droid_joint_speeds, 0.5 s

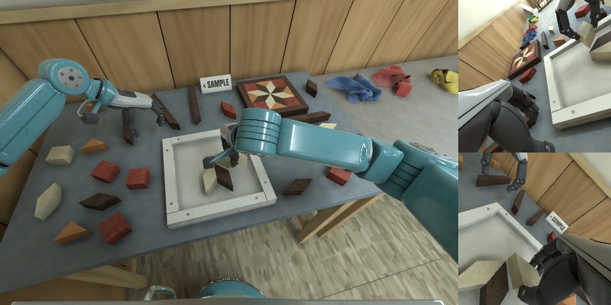R joints 67 20 -75 115 30 -92 68, 456 -6 90, 0 0 -100, 97 25 0, 29, tips 15 23 124, 21 69 126, 4 66 125. L joints 56 44 -40 90 75 -72 -23, 554 235 102, 0 0 -100, -61 79 0, 56, tips 15 -11 124, 21 -82 125, 4 -82 125. Torso joints 310. Base. Camera 142 0 517, 61 0 -80, 0 -100 0

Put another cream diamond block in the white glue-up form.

[-0.07, -0.05, -0.03, -0.07, -0.12, -0.07, 0.16, 0.85, 0.000, 0.000, 0.000, 0.000, 0.000, 0.000, 0.000, 0.000, 0.000, 0.00, 0.00, 0.00, 0.00, 0.00, 0.00, 0.00, 0.41, 0.000, 0.000, 0.000, 0.000, 0.000, 0.000, 0.000, 0.000, 0.000, 0.000, 0.000, 0.000, 0.000]
